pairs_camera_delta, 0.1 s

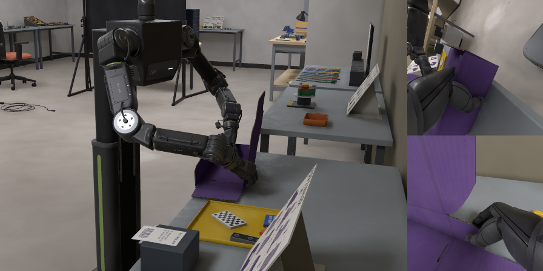R 146 142 1681, 7 57 82, 98 12 -17, 10, tips 13 26 105, 17 48 106, 3 49 105, -10 47 102, -23 48 92. L 112 93 1984, 32 94 16, 47 -30 83, 2, tips 15 -26 104, 17 -43 104, 4 -40 102, -10 -37 100, -22 -40 91. Base. Camera 1458, 2 -96 -27

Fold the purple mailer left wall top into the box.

R: position x=-4 y=+1 z=+1 rotation rx=-1.1 ry=+1.4 rz=-5.3 grip=-10 thumb thumb_x=+0 thumb_y=+6 thumb_z=+0 index index_x=+0 index_y=-5 index_z=+0 middle middle_x=+0 middle_y=-5 middle_z=+0 ring ring_x=+0 ring_y=-5 ring_z=+0 little little_x=+0 little_y=-3 little_z=+0 | L: position x=+0 y=+12 z=+4 rotation rx=-0.4 ry=+0.4 rz=-0.1 grip=-2 thumb thumb_x=+3 thumb_y=-37 thumb_z=-21 index index_x=+0 index_y=+19 index_z=-10 middle middle_x=+0 middle_y=+6 middle_z=-3 ring ring_x=+0 ring_y=+1 ring_z=-1 little little_x=+0 little_y=+0 little_z=+0 | base forward=+0 left=+0 turn_left=+0.0
